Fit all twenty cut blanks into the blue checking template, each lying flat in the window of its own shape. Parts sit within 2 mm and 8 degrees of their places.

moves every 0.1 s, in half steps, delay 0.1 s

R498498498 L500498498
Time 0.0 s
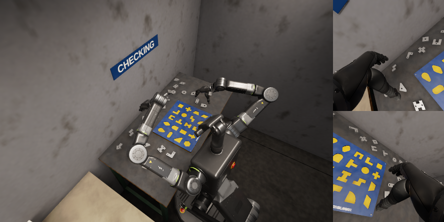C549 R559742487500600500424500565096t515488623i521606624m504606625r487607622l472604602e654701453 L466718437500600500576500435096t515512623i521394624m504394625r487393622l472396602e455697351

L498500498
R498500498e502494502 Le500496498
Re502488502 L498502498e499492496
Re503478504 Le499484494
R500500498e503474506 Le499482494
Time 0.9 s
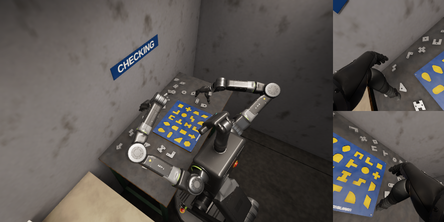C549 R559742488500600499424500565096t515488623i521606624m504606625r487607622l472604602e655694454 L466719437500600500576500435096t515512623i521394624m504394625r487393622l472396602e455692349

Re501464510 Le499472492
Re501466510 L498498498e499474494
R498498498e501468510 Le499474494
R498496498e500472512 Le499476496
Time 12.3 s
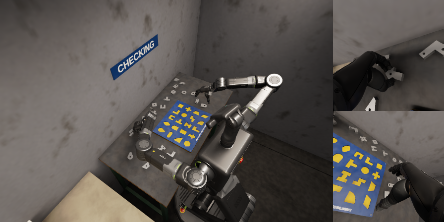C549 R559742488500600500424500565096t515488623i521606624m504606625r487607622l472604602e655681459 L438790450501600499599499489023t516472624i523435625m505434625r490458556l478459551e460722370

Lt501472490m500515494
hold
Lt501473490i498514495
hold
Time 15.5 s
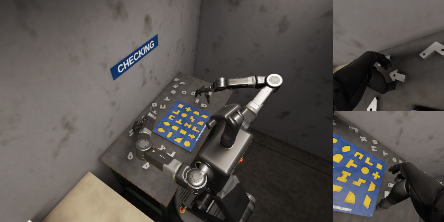C549 R559742488500600500424500565096t515488623i523605624m505606625r487568617l474582609e655681458 L437787450500600499599500488044t515483624i524424625m507424625r490459565l479461559e459720369

Rr501495472l503484462
Rl500501482
Rr500501497l500501495
R502504502500504500500t500505501i500492501m500494500r500500498l500501496 L499488490
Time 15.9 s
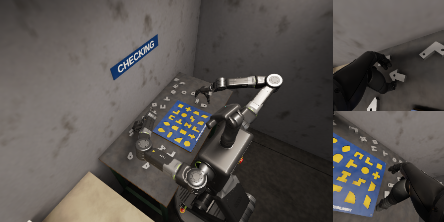C549 R559742488500600500424500565096t515488623i524605624m506606625r490540568l479538563e655681458 L438788450500600499599500488044t515483624i524424625m507424625r490460566l479461559e459720369

R503514508500512500500t500511501i500486501m500489500 L500472474500504500500
R509532521500528500500t500511501i500486501m500488500 L499462445500510500500
R513554536500544500500t500513500i500495500m500488500 L498466413500516498500
R518572549502558500500t500505500i500496500m500495500 L499468387500520498500e446466380
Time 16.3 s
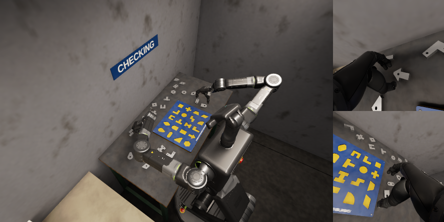C549 R561746491500600499433500574080t515498624i524591626m506595625r490540566l478539559e653683461 L437783444500600499599500484044t515483624i524424625m507424625r490460566l479461559e453716360

R521582557502564500500t500505500m500495500 L499462375500524498500e450462360
R521578557502564500500t500506500i500496500r500500499 L500458379500524500500e464464364
R519572553502558500500t500502500i500499500r501500500 L501460389500522500500e477472372
R519566551502554498500r501500500 L502460397500520498500
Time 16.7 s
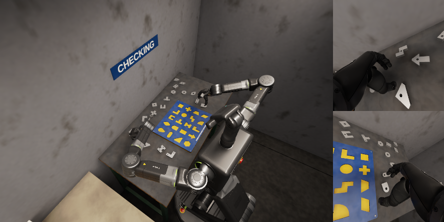C549 R564760500499600499462500593069t515505624i524589626m506589625r490540566l478539559e650692468 L437777424500600500596500471044t515483624i524424625m507424625r490460566l479461559e446711340

R523570554502558498500r500500501e483700520 L501456391498522498500
R527580556500564500500r499500500e467694506 L500452381498524498500
R519574551500562500500 L499450371500524500500
R518564545500556498500 L498450367500524498500
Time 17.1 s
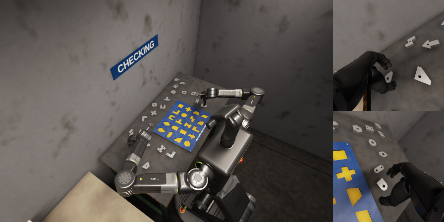C549 R568774511499600500500500600068t515505624i524588626m506589625r490540566l478539559e647724472 L437769404500600500591500457044t515483624i524424625m507424625r490460566l479461559e445707315

R514548534502542498500 L498450367500524498500
R509538525502528498500 L500448369498526498500
R504524513502514498500 L501448371500526500500
L499448373500526500500
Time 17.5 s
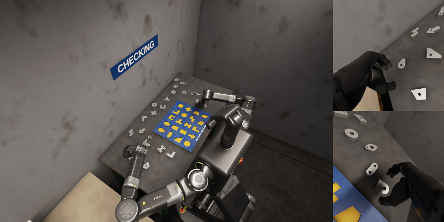C549 R571785518500600500530500595068t515505624i524588626m506589625r490540566l478539559e640741472 L436758375500600500581500442044t515483624i524424625m507424625r490460566l479461559e457708278

R500500500500502500500 L499448371500524500500
L499450371498526500500
L500454381498524500500
L498458395498522498500e580540444
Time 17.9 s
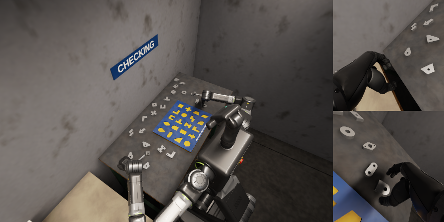C549 R571786518500600500532500595068t515505624i524588626m506589625r490540566l478539559e639742472 L436750354500600500572500431044t515483624i524424625m507424625r490460566l479461559e472713261

L496468423498516498500
L497480449498510498500
L497492475
L497496490500502500500
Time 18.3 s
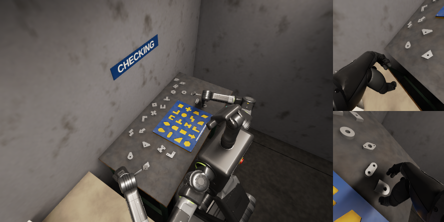C549 R571786518500600500532500595068t515505624i524588626m506589625r490540566l478539559e639742472 L435743337500600500563500423044t515483624i524424625m507424625r490460566l479461559e485719252

hold
hold
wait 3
L497500504
R497500504 L497502506
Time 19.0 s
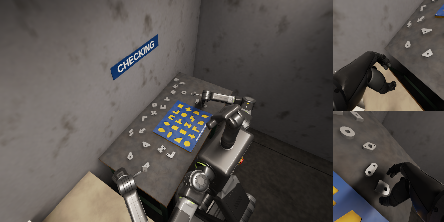C549 R571786518500600500532500595068t515505624i524588626m506589625r490540566l478539559e639742472 L435743336500600500563500422044t515483624i524424625m507424625r490460566l479461559e485719252

hold
hold
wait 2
R500502500
R502506498
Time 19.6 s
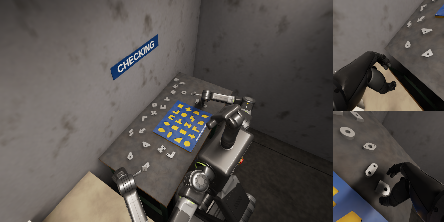C549 R571786519500600500532500595068t515505624i524588626m506589625r490540566l478539559e639742472 L435743337500600500563500422044t515483624i524424625m507424625r490460566l479461559e485719252

R502510498
R500510500
R500512502
R500514502
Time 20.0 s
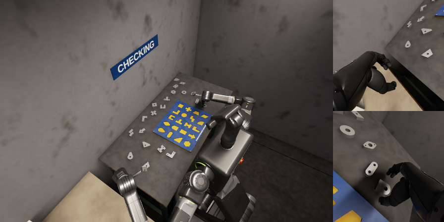C549 R571788518500600500532500595068t515505624i524588626m506589625r490540566l478539559e640742472 L435743337500600500563500422044t515483624i524424625m507424625r490460566l479461559e485719252

R500514500
R498512500
R498512502
R500512502
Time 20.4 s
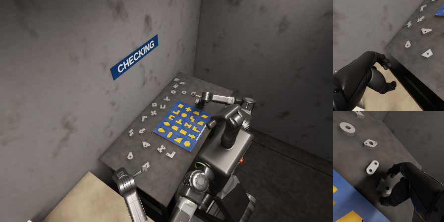C549 R572790518500600500532500595068t515505624i524588626m506589625r490540566l478539559e640743471 L435743337500600500563500422044t515483624i524424625m507424625r490460566l479461559e485719252

R500512502
R500512500
R498512500
R498514500
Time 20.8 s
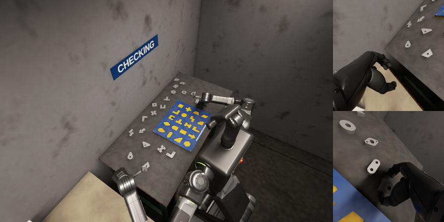C549 R572793518500600500532500595068t515505624i524588626m506589625r490540566l478539559e639744471 L435743337500600500563500422044t515483624i524424625m507424625r490460566l479461559e485719252

R498514502
R500514502
R500512502
R500498500
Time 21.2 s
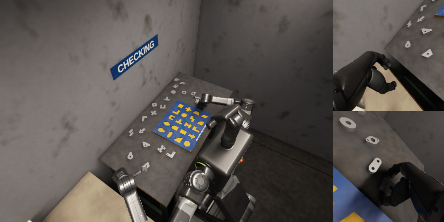C549 R571794518500600500532500595068t515505624i524588626m506588625r490540566l478539559e639745470 L435743337500600500563500422044t515483624i524424625m507424625r490460566l479461559e485719252

hold
hold
hold
hold
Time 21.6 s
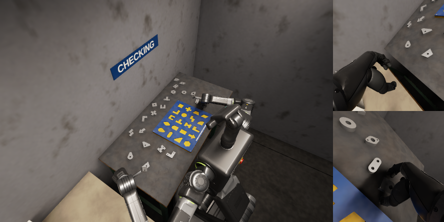C549 R572794518500600500532500595068t515505624i524588626m506589625r490540566l478539559e639745470 L435743337500600500563500422044t515483624i524424625m507424625r490460566l479461559e485719252

R498500500
hold
R500502502
R500502502
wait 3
R502498500t500503500i500499500m500498500
R502494500t500508500i500493500m500492500
R502492500t500513500i500489500m500488500
